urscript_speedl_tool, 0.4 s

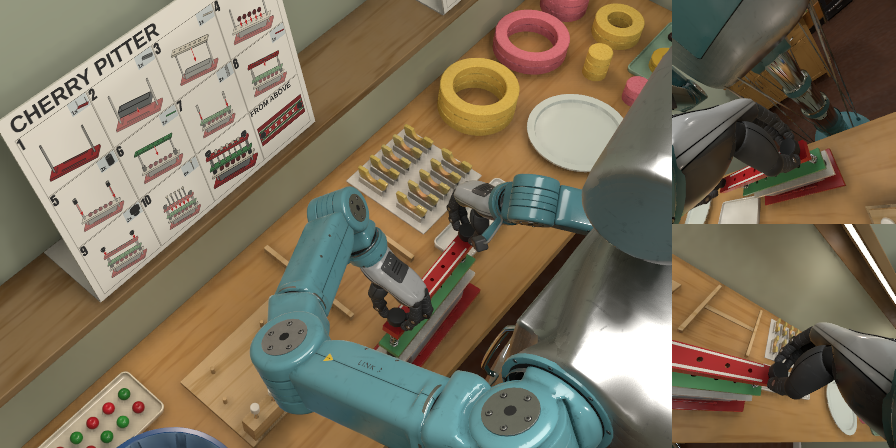R 218 1199 837, -1 100 -1, -47 0 88, 22, tips 16 28 124, 23 65 125, 6 65 125. L 94 1199 676, 1 100 0, -92 0 38, 22, tips 15 -27 124, 24 -64 126, 7 -64 125. Base. Camera 1383, 0 82 58, 100 0 0

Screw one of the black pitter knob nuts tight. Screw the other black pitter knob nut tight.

speedl(in_tool([-0.002, 0.002, -0.001, -0.02, 0.00, -0.12]), a=5) # right
rq_move(194) # right
set_thumb([-0.001, -0.048, 0.013]) # right
set_index([0.002, 0.021, 0.005]) # right
set_middle([0.001, 0.022, 0.008]) # right
speedl(in_tool([0.000, -0.001, 0.000, 0.00, 0.00, -0.13]), a=5) # left
rq_move(194) # left
set_thumb([-0.003, 0.045, 0.012]) # left
set_index([0.005, -0.030, 0.008]) # left
set_middle([0.000, -0.023, 0.008]) # left
set_base([0.000, 0.000, 0.000])
